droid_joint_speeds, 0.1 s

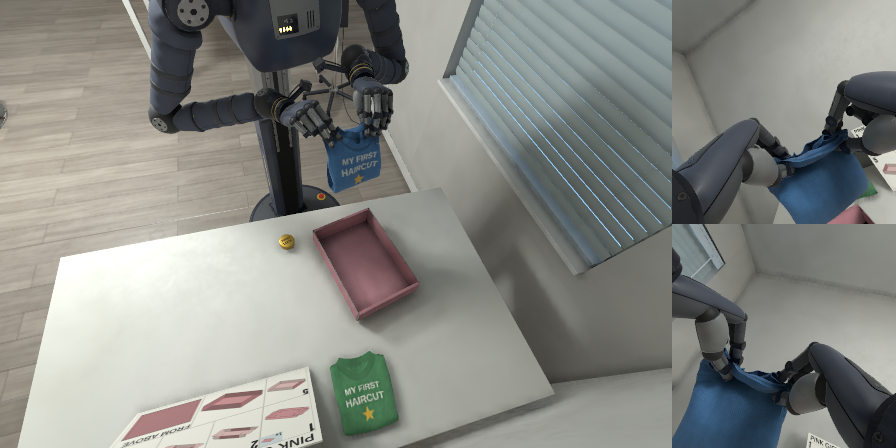R joints -15 26 -43 139 99 39 -94, 405 -63 1201, 89 28 -37, 40 -5 91, 2, tips 14 32 126, 26 49 125, 2 50 126, -10 43 56, -22 42 51. L joints 5 27 -53 144 141 58 -121, 415 22 1197, 69 -35 -63, -65 8 -76, 1, tips 13 -37 125, 18 -53 126, 4 -53 127, -13 -47 121, -28 -49 109. Torso joints 886. Base. Camera 840 -350 1677, -43 31 -85, 52 85 5

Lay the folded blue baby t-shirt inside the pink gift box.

[0.07, 0.02, 0.08, -0.27, -0.17, -0.06, 0.38, 1.00, 0.000, 0.000, 0.000, 0.000, 0.000, 0.000, 0.000, 0.000, 0.000, 0.000, 0.000, 0.000, 0.000, 0.000, 0.000, 0.02, -0.05, 0.03, -0.22, 0.02, 0.00, 0.09, 1.00, 0.000, 0.000, 0.000, 0.000, 0.000, 0.000, 0.000, 0.000, 0.000, 0.000, 0.000, 0.000, 0.000, 0.000, 0.000, 0.000, 0.000, 0.000, 0.00]
